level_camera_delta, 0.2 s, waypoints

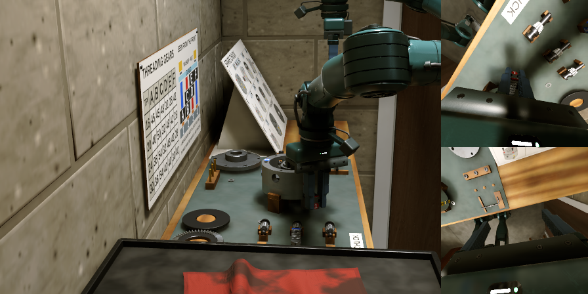R 276 261 1512, 0 100 0, 17 0 99, 110. L 174 456 1096, 0 100 0, -93 0 -36, 16. Base. Camera 505, -1 30 96, 100 3 0

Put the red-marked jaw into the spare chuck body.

R500500501 L493500517500500500484 B500500500
